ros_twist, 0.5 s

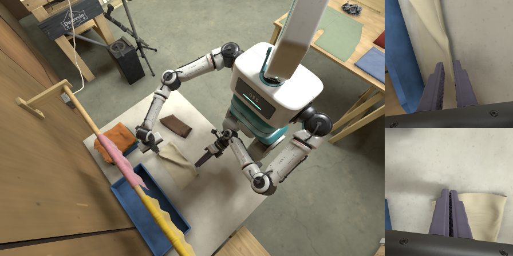R 577 -240 29, -4 1 -100, -100 8 4, 2. L 438 -14 38, 79 -8 -61, -61 7 -79, 16. Base. Camera 611 214 1152, -24 -35 -91, -78 62 -4

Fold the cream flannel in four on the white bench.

right_twist: {linear: {x: 0.019, y: -0.003, z: 0.000}, angular: {x: 0.00, y: 0.00, z: -0.01}}
right_gripper: {position: 0.031}
left_twist: {linear: {x: 0.000, y: 0.000, z: 0.000}, angular: {x: 0.00, y: 0.00, z: 0.00}}
left_gripper: {position: 0.016}
cmd_vel: {linear: {x: 0.000, y: 0.000}, angular: {z: 0.000}}
